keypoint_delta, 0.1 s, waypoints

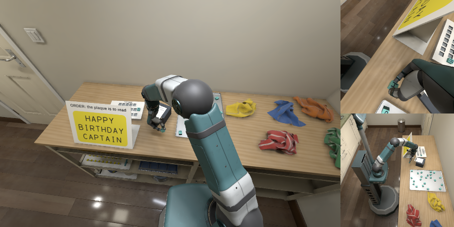R -49 661 431, 64 71 -29, -70 70 14, 7, tips 15 30 124, 16 60 126, 6 45 63. Base. Camera 747, 0 77 64, 100 0 0

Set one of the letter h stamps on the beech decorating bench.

R500561498495505502506495500t502510498i501491497m500499501 B501500500
